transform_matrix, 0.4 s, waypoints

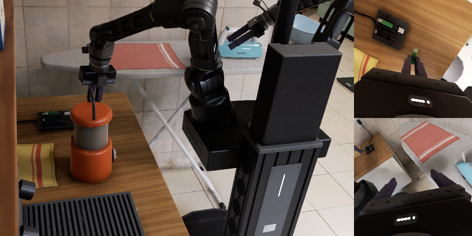R 434 -70 194, 23 72 -66, 92 -38 -9, 110. L 164 547 86, 8 10 -99, 19 -98 -8, 13. Camera -1152 745 835, 80 -31 -51, -30 -95 10
right matrix: 0.312 0.922 0.227 0.434 0.585 -0.375 0.719 -0.070 0.749 -0.092 -0.657 0.194; gripper: 0.110
left matrix: 0.978 0.190 0.081 0.164 0.182 -0.978 0.102 0.547 0.099 -0.085 -0.992 0.086; gripper: 0.013

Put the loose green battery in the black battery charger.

right matrix: 0.312 0.923 0.226 0.435 0.585 -0.375 0.720 -0.070 0.749 -0.092 -0.656 0.194
left matrix: 0.714 0.699 0.051 0.175 0.690 -0.713 0.124 0.599 0.124 -0.053 -0.991 0.090; gripper: 0.000
